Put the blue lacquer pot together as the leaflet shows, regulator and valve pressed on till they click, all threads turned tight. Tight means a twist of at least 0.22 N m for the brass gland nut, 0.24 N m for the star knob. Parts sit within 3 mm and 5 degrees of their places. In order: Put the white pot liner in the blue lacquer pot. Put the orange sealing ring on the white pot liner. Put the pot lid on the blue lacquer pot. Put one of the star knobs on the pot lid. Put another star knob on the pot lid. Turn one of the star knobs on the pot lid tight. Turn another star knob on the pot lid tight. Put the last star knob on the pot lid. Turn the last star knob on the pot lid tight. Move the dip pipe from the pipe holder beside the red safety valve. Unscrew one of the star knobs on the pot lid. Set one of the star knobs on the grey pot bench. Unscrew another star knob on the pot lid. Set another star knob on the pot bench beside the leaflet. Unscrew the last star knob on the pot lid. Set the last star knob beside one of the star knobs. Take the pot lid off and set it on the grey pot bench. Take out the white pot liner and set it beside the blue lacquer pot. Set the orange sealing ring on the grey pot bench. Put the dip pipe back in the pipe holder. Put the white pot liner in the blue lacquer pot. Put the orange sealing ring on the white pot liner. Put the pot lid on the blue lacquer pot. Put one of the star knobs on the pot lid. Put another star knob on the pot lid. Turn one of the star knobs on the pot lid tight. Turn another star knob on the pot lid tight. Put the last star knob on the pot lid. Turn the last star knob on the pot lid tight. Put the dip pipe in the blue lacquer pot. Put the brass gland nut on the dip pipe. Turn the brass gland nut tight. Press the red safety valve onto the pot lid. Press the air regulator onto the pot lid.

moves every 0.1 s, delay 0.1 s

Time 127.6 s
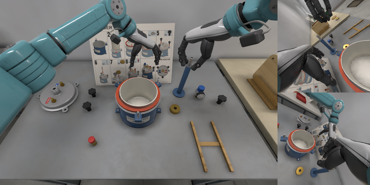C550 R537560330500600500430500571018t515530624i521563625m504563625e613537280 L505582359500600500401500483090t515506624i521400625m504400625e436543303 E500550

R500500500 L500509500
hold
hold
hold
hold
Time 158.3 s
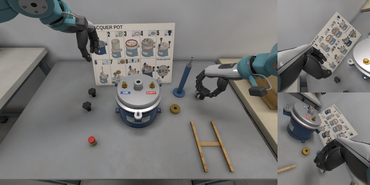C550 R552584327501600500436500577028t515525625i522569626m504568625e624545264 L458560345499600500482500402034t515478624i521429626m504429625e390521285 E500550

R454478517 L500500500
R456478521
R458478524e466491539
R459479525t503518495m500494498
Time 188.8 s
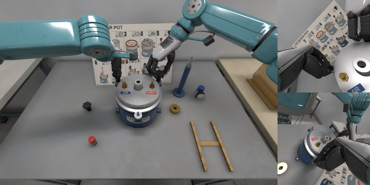C550 R518581344501600500402501479026t515526624i522567625m503567625e586537299 L477581345500600500487500401027t516474624i522433625m504432625e404531296 E500550

R501500502500545501500 L500500501500545500500
R501500502500545501500 L499500501500545500500
R501500502501545501500 L499500501500544499500
R501500502501544501500e510477492 L500500501500543499500
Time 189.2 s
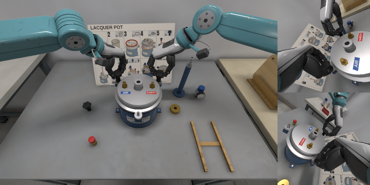C550 R518581344501600500413501549026t516526624i522567625m503567625e598532292 L477581344500600500424500435026t516474624i522433625m504432625e397533292 E500550

R501500502500543500500 L500500501500543499500
R501500502500543500500 L500500501500544500500
R501500502501544500500 L500500501500544500500
R501500502501545500500 L500500501499545500500
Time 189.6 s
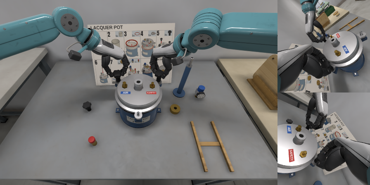C550 R518581344501600500451501587026t516526624i522567625m503566625e596524292 L477581344499600500401499484026t516474624i522433625m504432625e401538294 E500550

R501500502500546500500e476490511 L500500501499545500500
R501500502500546500500 L500500501500546500500
R501500502501545500500 L500500501500546500500
R502500502501545500500e464496512 L501500501499545500500
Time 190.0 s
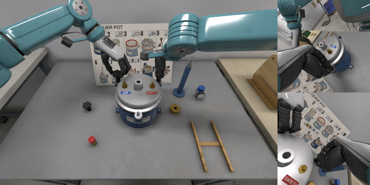C550 R518581345500600500523500597026t516525624i522567625m503566625e584522298 L476581344500600500416500555026t516474624i522433625m504432625e418540301 E500550

R502500502500544500500 L501500501499544500500
R502500501500541500500t503539482 L501500501500541500500
R502500501500526500500 L501500500500526501500
R501500501500510499500 L501500499500510501500
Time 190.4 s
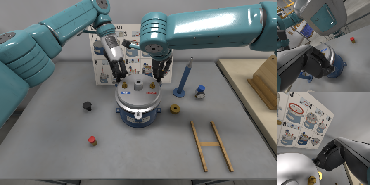C550 R518581345499600500563500577026t515525624i522566625m503566625e571522301 L476581345500600500448500586026t516474624i522433625m504432625e441537304 E500550

hold
hold
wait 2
R500500500500500500500
hold
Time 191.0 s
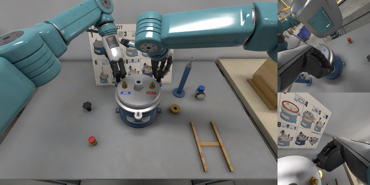C550 R518581345500600500565500576026t515525624i522566625m503566625e570522301 L476581345500600500450500586026t516474624i522433625m504432625e442536304 E500550

hold
R501500500
R500500500500500500500
hold
hold
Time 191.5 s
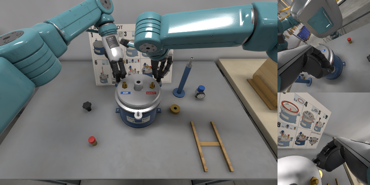C550 R518581345501600501565499576026t514525624i522566625m502566625e570522301 L476581345500600500450500586026t516474624i522433625m504432625e442536304 E500550

hold
R501500500499497500500t503529490i498482493m502490496 L501500500500499500500t501472490i498518494m501509497
R502500501499495501500t501509498i499494499m501497499 L501500500500496500500t500491498i499506499m500503499
R502500501500493501500t500499500i500501500m500501500 L501500500500494500500t500501500i500499500m500499500
R501500500500492500500t499499500 L501500500500493500500t501501500m500499500
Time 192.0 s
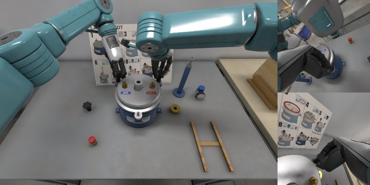C550 R518581345500600500561500579029t515523624i521567625m503566626e572522301 L476581345500600500446500584029t515476624i522432625m504431625e440537304 E500550

R501500500500487500500t499500500i500502500m500502500 L501500500500488500500t501501500i500498500m500498500
R500500500499480500500t499500499i500503500m500503500 L500500500500481500500t500501500i500498500m500498500
R500500499499467500500t499496499i500506500m500506500 L500500500500468500500t500506500i500494500m500494500
R500501499499454500500t498495499i500507500m501508500e540500487 L500500500500455500500t500508499i499491499m500494500e440510489
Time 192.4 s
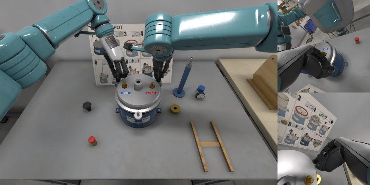C550 R518581345501600500536500593036t516520624i522570625m503570626e579522299 L476581345499600500424499565035t515479625i522428625m504428625e427540303 E500550

R500501499499447500500 L500500500500448499500t500506500i499495500m500496500
R499500498500446501500t500499501m501503500 L500500500500447499500t500501500i499499500
R499500498500447501500e533507484 L500500500501449499500e454497480
R500500499500449501500t501502501 L500500500501451499500
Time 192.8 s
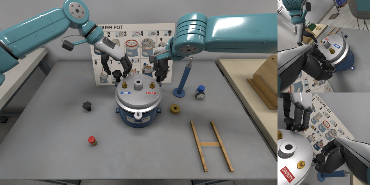C550 R519582345501600500455501589044t515516624i522576625m504576626e594524293 L477582345498600500401498487044t515483624i521424625m504424625e404541296 E500550

R500499500500452501500 L500499500500453499500
R500500500500455501500 L500500501500456499500
R500500501500457501500 L501500501500457499500
R500499500500457501500e492526507 L501500500500457499500e499498500
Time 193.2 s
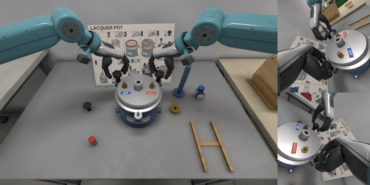C550 R519582345501600500410501544043t515518625i522576625m504576626e598530292 L477582345499600499429499430044t515483624i521424625m504424625e397537292 E500550

R500500500500456501500 L501499500501456499500
R500501500500452500500 L500500501500452500500
R500500500500449500500 L500499502500449500500
R500500500500447500500 L500500501500447500500e534493517
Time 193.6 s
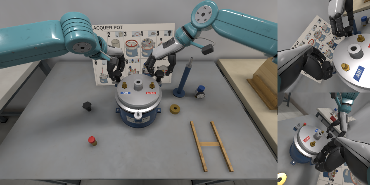C550 R519581344500600500401500484043t515518625i522576625m504576626e587538298 L477582345500600499481499402044t515483624i521424625m504424625e403536295 E500550

R500501500500447500500e441496518 L500500501500447500500e540490517
R500500500501450499500 L500500501500449501500
R500500501501453498500 L499500500500453501500e541493512
R500500500501465498500 L500501499500465501500e532489508
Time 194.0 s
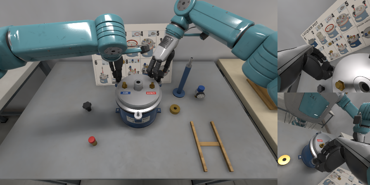C550 R519582345499600500437499422043t515518625i522576625m504576626e561537304 L477582345501600500551499414044t515483624i521424625m504424625e419534301 E500550

R500499500501483498500 L500500500500482501500
R502499500501495498500
hold
R500500501
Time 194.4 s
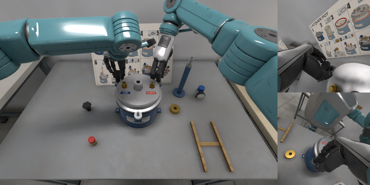C550 R519581344500600500450500413043t515518625i522576625m504576626e554535304 L477581345500600500564500424044t515483624i521424625m504424625e424531302 E500550

hold
L500500500
hold
R500500500500501500500t500506500i500495500m500494500 L500500500500501500500t500494500i500505500m500505500
R500500500500503500500 L499500500500503500500e498494499
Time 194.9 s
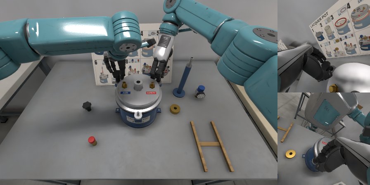C550 R519581345500600500449500414041t515519625i522575625m504575626e554535304 L477581345500600500564500423042t515482624i521425625m504425625e424531302 E500550

R500500499500505500500i500495500m500494500 L500500500500505500500i500505500e496491498
R500500499500505500500t500505500i500495500m500494500 L500499500500505500500t500499500i500505500m500505500e496491498
R500500500500505500500t500505500i500495500m500499500 L500500500500505500500t500501500i500505500e494494498
R500500501499506501500t500500499i500495500 L500500500500506500500i500505500m500505500
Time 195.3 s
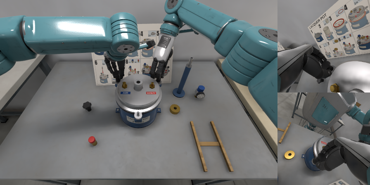C550 R519581344500600500444500417031t515524625i522569626m504570626e558536304 L477582345500600500558500419032t515478625i521431625m504431625e422528302 E500550

R500500501500509501500t501515496i499491497m501493497 L500500500500508500500i500499500m500505500
R500501500500512500500t503528490i499482494m501487495 L500500500500512500500t500493499i500504499m500502500
R500500500500515500500t504538484i498475490m501484494 L501500500500515500500t502477494i500514495m501506497
R500500500500517500500t505539483i498475490e526500497 L501500500500517500500t502470491i499520494m501509496
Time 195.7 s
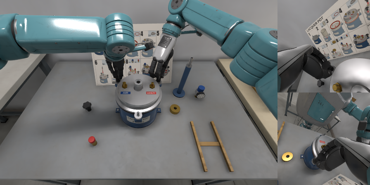C550 R519581344500600500431500428027t515526624i522568625m504568625e565537303 L477581345499600500544500410029t516477624i521433625m504434625e418528301 E500550

R500500501500524500500 L501500500500524499500
R500500501500535500500 L500500500500535499500t503470490i499520494m500510496
R500500501500542501500e550501486 L500500500500542500500
R500500501501545501500 L500500500500544500500i499520493
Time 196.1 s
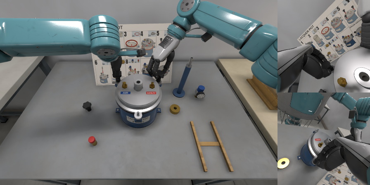C550 R519582344501600500409501459027t515527624i521568625m504568625e582537300 L477582345500600500507500400027t515476624i522434625m504434625e407529297 E500550

R500500502501545501500 L500500500499545500500t503466488i498522492m501511496
R500500502500545501500e533488484 L500500500499545500500t504464486i498523491m501512495
R500500502500545501500 L499500500500544500500t504461483i499526489m501513494
R500499502501544500500 L499500500500543499500
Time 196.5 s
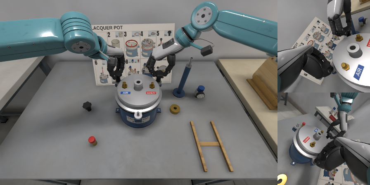C550 R518582344500600499403501523027t516527624i521568625m504568625e596533293 L477582345499600500445499416027t515476624i521434625m503434625e397532292 E500550

R500499502501543500500 L499500500500543500500t504462484m501513495
R500500502500543501500 L500500500500543500500
R501500502500543501500 L500500500500544500500
R501499503501544500500e487484505 L500500499500545500500t508462484m501513495
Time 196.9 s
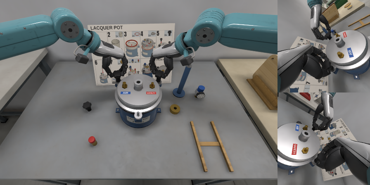C550 R518582344500600499440501580027t516526624i521568625m504568625e597525292 L477582345500600500404500471025t513475624i528436625m504434625e399537293 E500550

R501499503501545500500 L500500499500545500500
R501500503500546500500 L500500499500545500500
R501499503500546500500 L500500500500545501500
R501499502500546499500e463493514 L499501499500546501500t510462484i492525489e550492516
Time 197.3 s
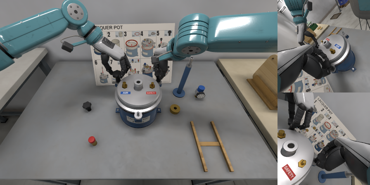C550 R518582344500600499493501600027t516526624i521567625m504568625e587522296 L477581345501600500404501528025t513475624i528436625m504434625e414540300 E500550

R502499502501546499500 L499501499500545501500
R502499502501545499500 L499501500501544501500
R502499502500539500500e466500508 L499501500500538501500
R502499501500523499500 L499500499500522502500t510461483i492526488
